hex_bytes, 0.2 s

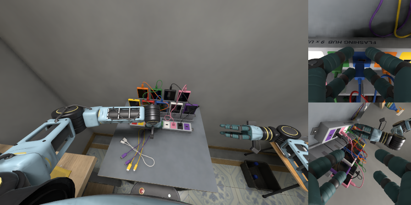R 350 471 236, -96 21 21, -29 -78 -55, 41, tips 19 -29 131, 19 29 131, -19 29 131, -19 -29 131. L 0 561 321, 3 94 33, -99 0 11, 14, tips 19 15 131, 19 -15 131, -19 -13 133, -19 14 133. Base. Camera 621, 0 75 67, 100 0 0

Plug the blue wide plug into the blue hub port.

800800800800800800A148008008008008008008008008008008008007FA834809800800800DF2800800800800800800800800800800800800800800800
